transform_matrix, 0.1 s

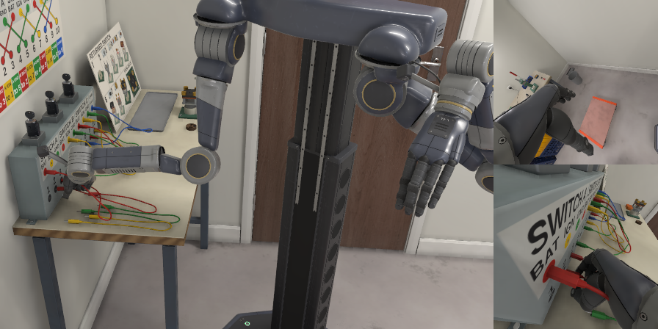R 327 -569 33, 23 -35 -91, -84 -55 0, 0, tips 15 41 106, 19 51 109, 7 45 62, -10 43 56, -22 41 51. L 267 364 407, 0 0 -100, -100 0 0, 96, tips 15 12 123, 21 -106 124, 4 -106 125, -13 -107 122, -28 -104 102. Base. Camera 1074 551 885, -72 -48 -50, -58 81 5
right matrix: 0.494 -0.838 0.232 0.327 -0.761 -0.545 -0.351 -0.569 0.421 -0.003 -0.907 0.033; gripper: 0.000; thumb: 0.015 0.041 0.106; index: 0.019 0.051 0.109; middle: 0.007 0.045 0.062; ring: -0.010 0.043 0.056; little: -0.022 0.041 0.051
left matrix: 0.000 -1.000 -0.003 0.267 -1.000 0.000 0.002 0.364 -0.002 0.003 -1.000 0.407; gripper: 0.096; thumb: 0.015 0.012 0.123; index: 0.021 -0.106 0.124; middle: 0.004 -0.106 0.125; ring: -0.013 -0.107 0.122; little: -0.028 -0.104 0.102
base: 0.000 0.000 0.000

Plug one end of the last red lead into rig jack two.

right matrix: 0.494 -0.839 0.229 0.325 -0.760 -0.544 -0.355 -0.566 0.423 0.002 -0.906 0.038; thumb: 0.019 0.051 0.100; index: 0.022 0.038 0.100; middle: 0.007 0.045 0.063; ring: -0.010 0.042 0.056; little: -0.021 0.041 0.052
left matrix: 0.000 -1.000 -0.001 0.266 -1.000 0.000 -0.001 0.366 0.001 0.001 -1.000 0.406
